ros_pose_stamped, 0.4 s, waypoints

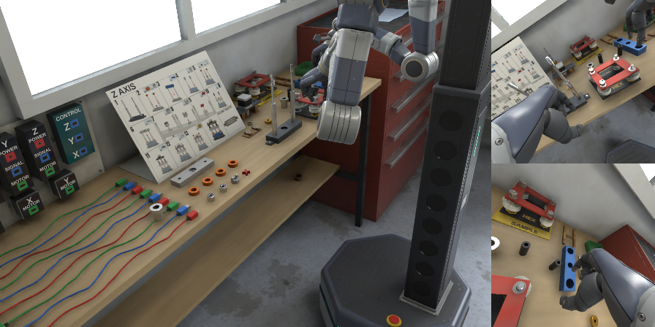R 456 -263 94, -1 -2 -100, 93 -38 0, 37, tips 15 9 124, 15 78 125, 6 44 74, -10 40 66, -21 39 59. L 293 45 131, -1 -18 -98, -100 4 0, 18, tips 15 -24 124, 15 -70 126, 6 -44 74, -10 -40 66, -21 -39 59. Base. Camera -366 1196 698, 56 -65 -51, -79 -61 -8
right_pose: {position: {x: 0.4559, y: -0.2634, z: 0.0939}, orientation: {x: 0.829, y: 0.559, z: -0.010, w: 0.005}}
right_gripper: {position: 0.0371}
right_thumb: {thumb_x: 0.0152, thumb_y: 0.0087, thumb_z: 0.1244}
right_index: {index_x: 0.0152, index_y: 0.0778, index_z: 0.1253}
right_middle: {middle_x: 0.0058, middle_y: 0.0438, middle_z: 0.0740}
right_ring: {ring_x: -0.0095, ring_y: 0.0398, ring_z: 0.0661}
right_little: {little_x: -0.0214, little_y: 0.0390, little_z: 0.0594}
left_pose: {position: {x: 0.2927, y: 0.0455, z: 0.1315}, orientation: {x: 0.689, y: -0.719, z: 0.061, w: 0.065}}
left_gripper: {position: 0.0178}
left_thumb: {thumb_x: 0.0152, thumb_y: -0.0240, thumb_z: 0.1243}
left_index: {index_x: 0.0151, index_y: -0.0697, index_z: 0.1256}
left_middle: {middle_x: 0.0065, middle_y: -0.0439, middle_z: 0.0744}
left_ring: {ring_x: -0.0098, ring_y: -0.0401, ring_z: 0.0659}
left_little: {little_x: -0.0215, little_y: -0.0393, little_z: 0.0592}
base: {forward: 0.0000, left: 0.0000, turn_left: 0.000}

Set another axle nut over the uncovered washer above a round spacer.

right_pose: {position: {x: 0.5401, y: -0.3355, z: 0.0670}, orientation: {x: 0.685, y: 0.728, z: 0.001, w: 0.005}}
right_gripper: {position: 0.0257}
right_thumb: {thumb_x: 0.0152, thumb_y: 0.0186, thumb_z: 0.1244}
right_index: {index_x: 0.0153, index_y: 0.0736, index_z: 0.1252}
right_middle: {middle_x: 0.0068, middle_y: 0.0438, middle_z: 0.0740}
right_ring: {ring_x: -0.0095, ring_y: 0.0408, ring_z: 0.0658}
right_little: {little_x: -0.0204, little_y: 0.0390, little_z: 0.0594}
left_pose: {position: {x: 0.2927, y: 0.0453, z: 0.1314}, orientation: {x: 0.689, y: -0.719, z: 0.060, w: 0.065}}
left_gripper: {position: 0.0175}
left_thumb: {thumb_x: 0.0154, thumb_y: -0.0239, thumb_z: 0.1244}
left_index: {index_x: 0.0150, index_y: -0.0694, index_z: 0.1255}
left_middle: {middle_x: 0.0064, middle_y: -0.0440, middle_z: 0.0747}
left_ring: {ring_x: -0.0099, ring_y: -0.0403, ring_z: 0.0657}
left_little: {little_x: -0.0213, little_y: -0.0394, little_z: 0.0592}
